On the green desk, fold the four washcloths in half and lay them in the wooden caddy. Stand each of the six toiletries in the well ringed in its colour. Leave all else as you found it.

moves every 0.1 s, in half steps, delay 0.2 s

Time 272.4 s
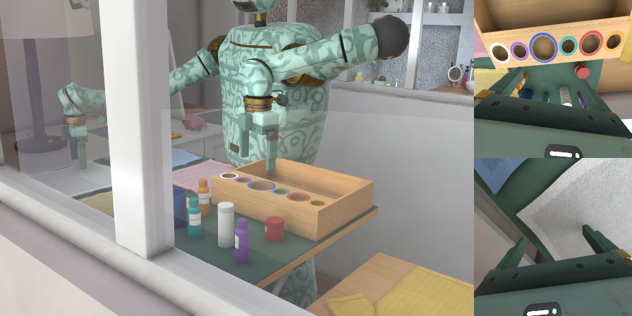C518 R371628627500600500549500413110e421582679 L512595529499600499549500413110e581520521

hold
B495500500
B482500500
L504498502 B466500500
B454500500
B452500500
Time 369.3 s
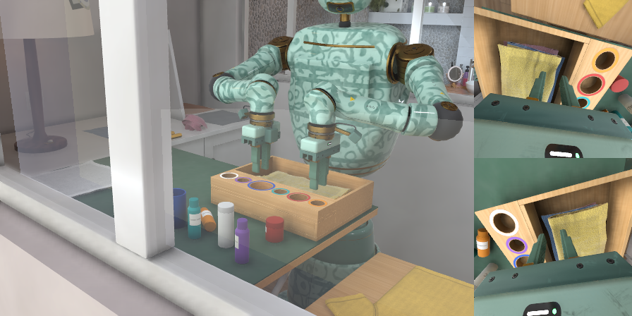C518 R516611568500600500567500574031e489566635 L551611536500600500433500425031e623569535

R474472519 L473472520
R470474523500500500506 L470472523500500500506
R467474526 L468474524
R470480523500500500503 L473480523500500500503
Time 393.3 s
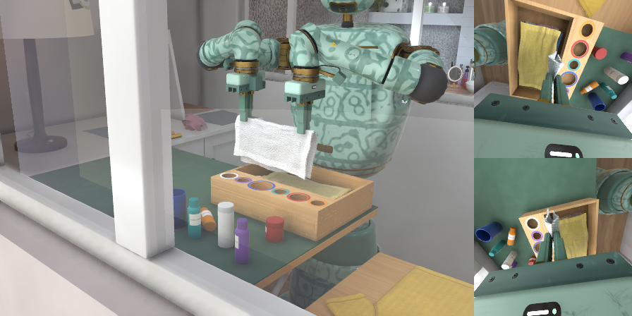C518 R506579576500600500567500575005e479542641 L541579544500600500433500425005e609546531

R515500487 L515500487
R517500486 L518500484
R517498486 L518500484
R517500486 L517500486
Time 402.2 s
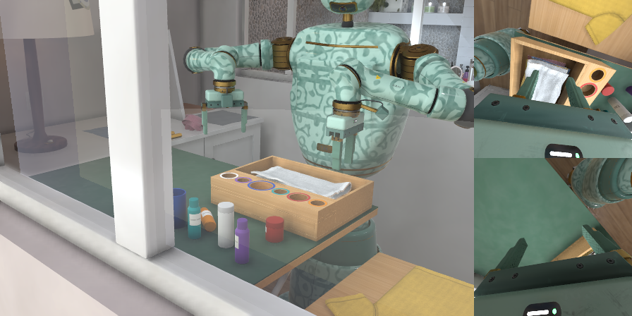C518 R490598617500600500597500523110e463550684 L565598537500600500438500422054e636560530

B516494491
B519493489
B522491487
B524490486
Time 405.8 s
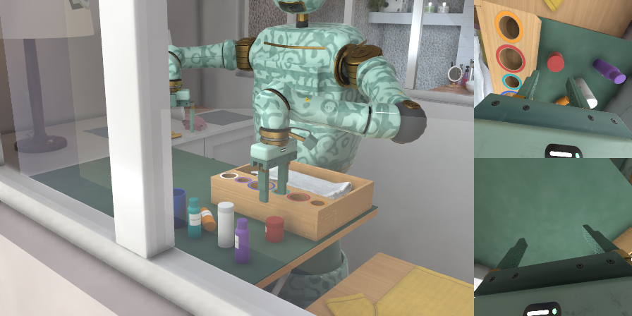C518 R449599618500600500600500509110e433550688 L521609506500600500432500426054e592565511

L503536497
L500534500e501524507
L500532500e499524508
L501532502
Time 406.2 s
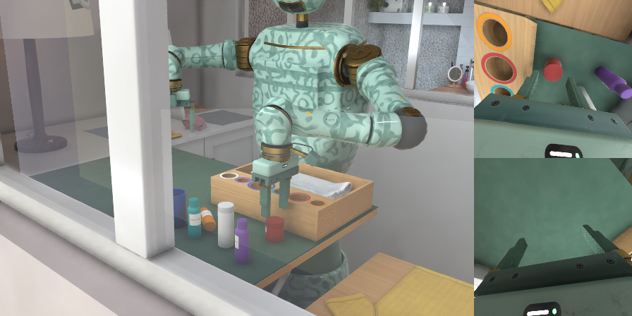C518 R449599618500600500600500509110e433550688 L522617504500600501433500426054e593568512

L501532502
L501528502
L500520500
L500514500
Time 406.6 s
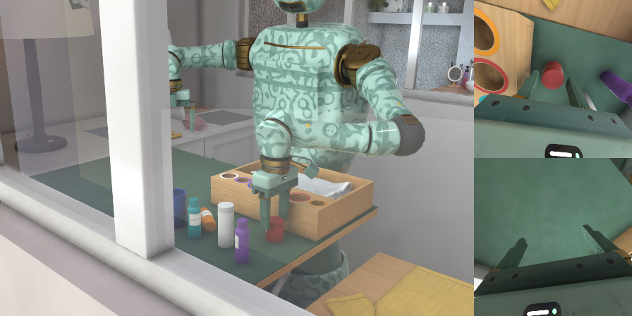C518 R449599618500600500600500509110e433550688 L522624504500600500433500426054e593573514

hold
L501502502
hold
hold
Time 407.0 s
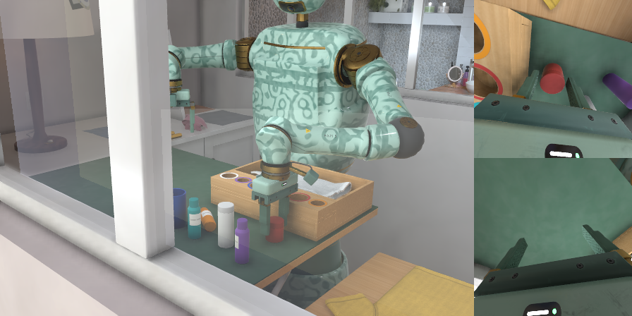C518 R449599618500600500600500509110e433550688 L522627504500600500433500426054e593575514

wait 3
L501496502
hold
hold
L500500500
hold
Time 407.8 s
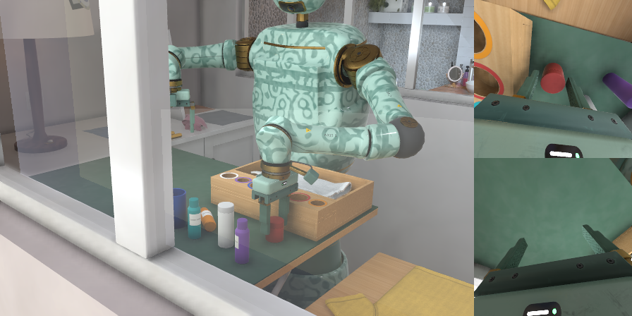C518 R449599618500600500600500509110e433550688 L522626504500600500433500426054e594574514

L500500500500500500497
L501500502500500500497
L501498502500500500497
hold
L500498500500498500497
hold
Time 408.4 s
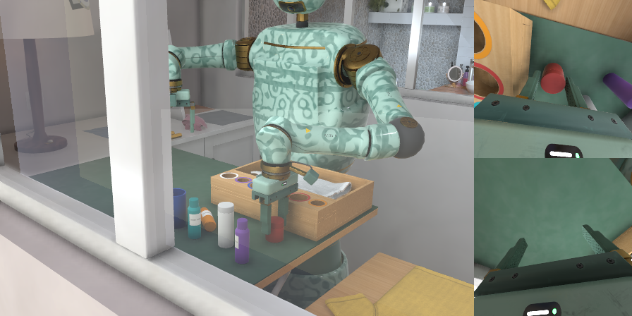C518 R449599618500600500600500509110e433550688 L522626504500600500433500426048e594574514

L500500500500500500497
hold
L501500502500500500497
hold
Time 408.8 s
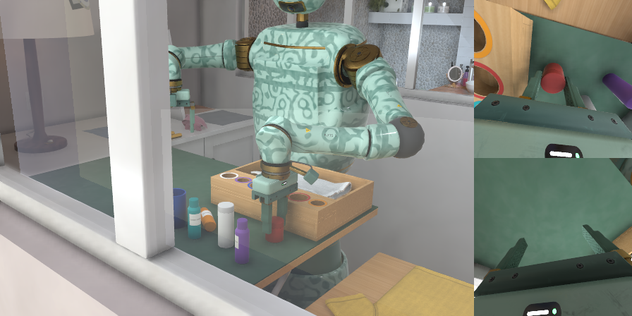C518 R449599618500600500600500509110e433550688 L522626504500600500433500426042e593574514

L501500502500500500497
L500500500500500500497
L500500500500500500497
L500500500500500500497
L500500500500500500497
L501500502500500500497
L501500502500500500497
L500500500500500500497
L500494500500500500497
L500486500500500500497
L500476500500500500497
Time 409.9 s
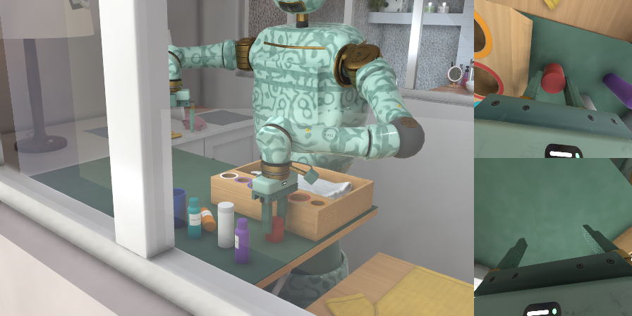C518 R449599618500600500600500509110e433550688 L522626504500600500433500426041e594574514

L503470500500500500497
L501462502500500500497
L500460500500500500497
L500458500500500500497
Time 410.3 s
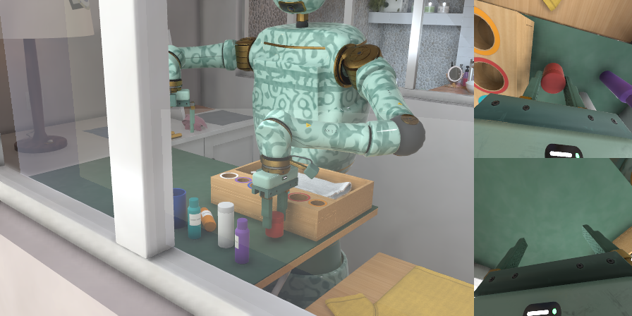C518 R449599618500600500600500509110e433550688 L522622504500600500433500425041e594572513

L501460502500500500497
L501460502500500500497
L503460503500500500497
L505464506500500500497
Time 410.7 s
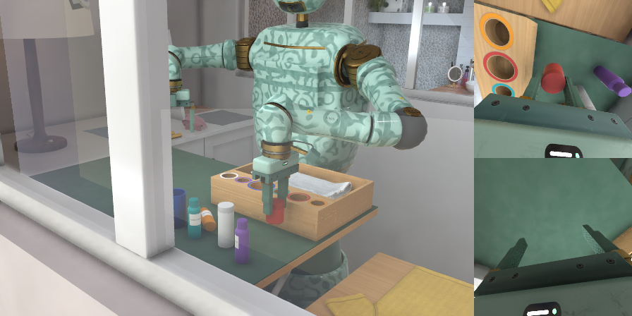C518 R449599618500600500600500509110e433550688 L522614504500600500433500425041e594568512

L506468508500500500497
L510474512500500500497
L517484517502500499497
L523490525500500500497
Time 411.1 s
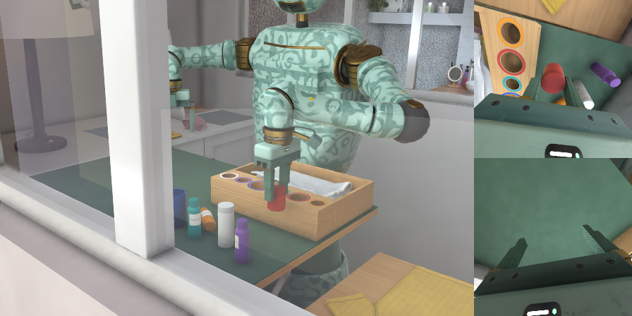C518 R449599618500600500600500509110e433550688 L522606505499600500433500425041e594564511

L527492532500500500497
L528494534500500500497
L529494531502502499497
L526498528
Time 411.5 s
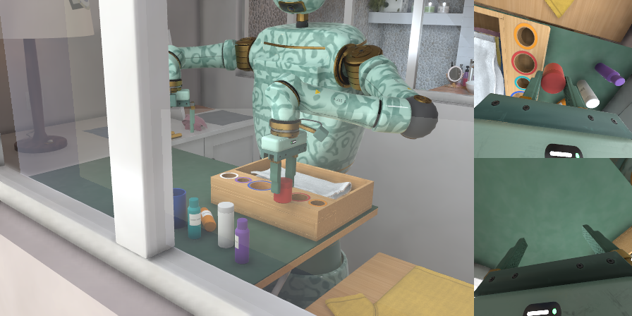C518 R449599618500600500600500509110e433550688 L527604510499600500433499425041e599561511

L522500526500500500500
L519502523
L518506521
L517508520502500499497
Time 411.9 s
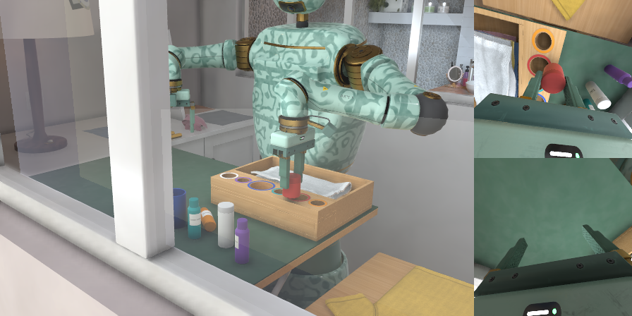C518 R449599618500600500600500509110e433550688 L532604516500600500433500426041e604560511

L516508515
L513506512500500500497
L509506511
L506502508
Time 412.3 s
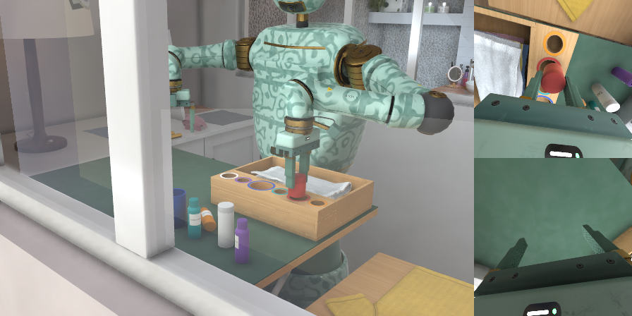C518 R449599618500600500600500509110e433550688 L536605520500600500433500426041e607560512

L503500503
hold
hold
hold
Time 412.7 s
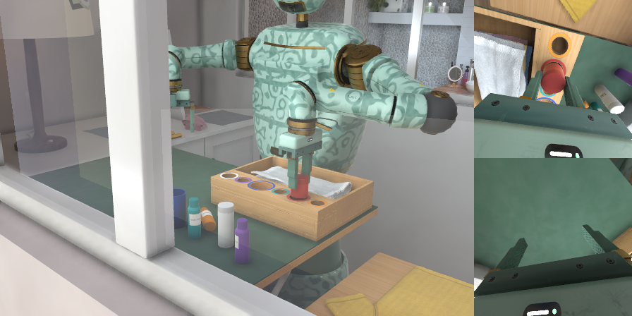C518 R449599618500600500600500509110e433550688 L537606521500600500433500426041e609559512

L500500503500500500497
L498500501500500500497
L498500501500500500497
L500502500500500500497
L501504502500500500497
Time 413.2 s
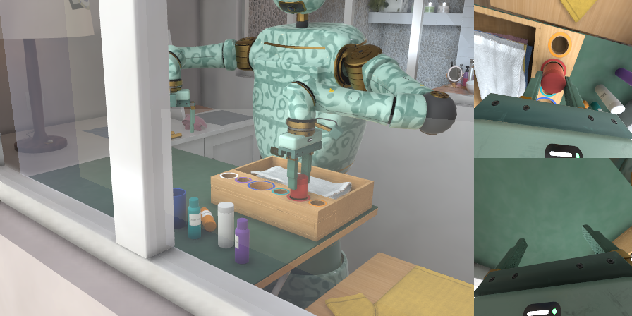C518 R449599618500600500600500509110e433550688 L537606522500600500433500426041e608560512

L501506502
L500506500500500500497
L500506500500500500497
L501504502500500500497
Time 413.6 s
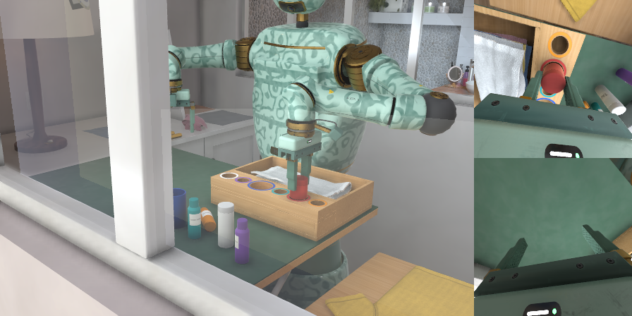C518 R449599618500600500600500509110e433550688 L537607522500600500433500426041e608560512

L501502502500500500497
L501498502500500500497
L500498500500500500497
L500498500500500500497
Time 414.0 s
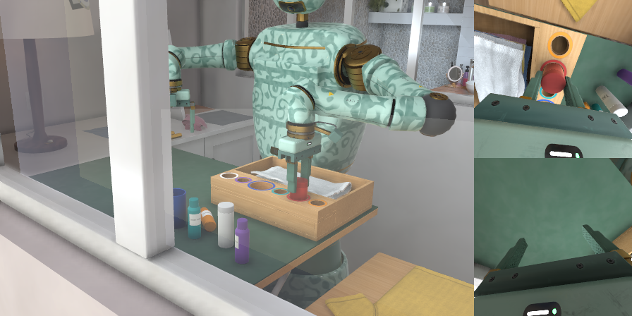C518 R449599618500600500600500509110e433550688 L537608522500600500433500426041e608561513

L500502500500500500497
L501506502500500500497
L501508502500500500497
L500510500498500501497
L500512500500500500497
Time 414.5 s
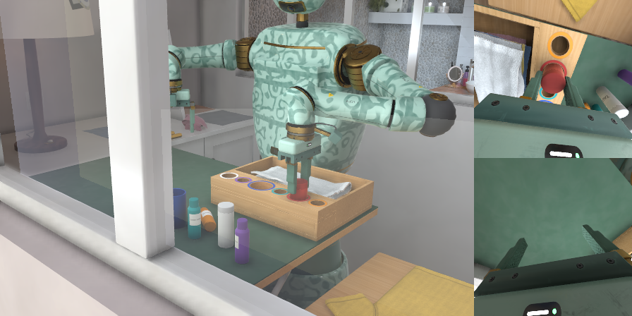C518 R449599618500600500600500509110e433550688 L537609522500600500433500426041e608561513

L501512502500500500500
L501508502
L501504502500500500497
L500502500500500500497
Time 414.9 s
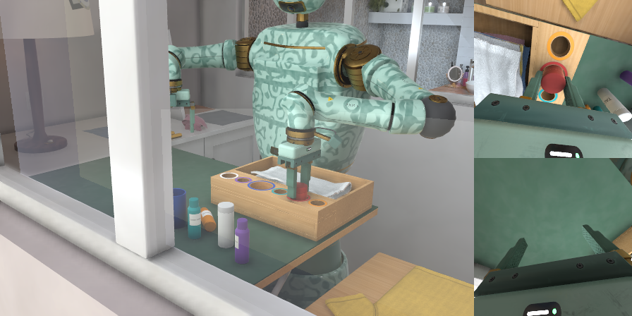C518 R449599618500600500600500509110e433550688 L537612522500600500433500426041e609562513

L500500500500500500497
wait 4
L501500502500500500515
hold
hold
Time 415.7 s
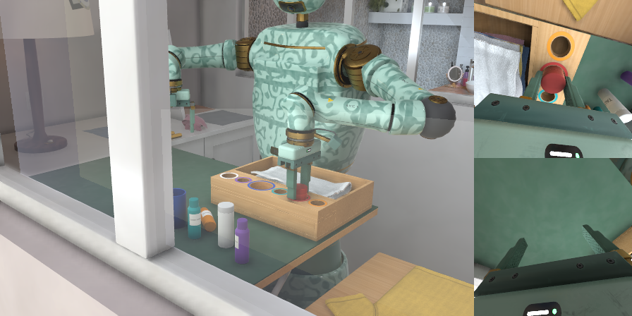C518 R449599618500600500600500509110e433550688 L537613522500600500433500426041e609562513

hold
L500496500
L500492500
L500486500
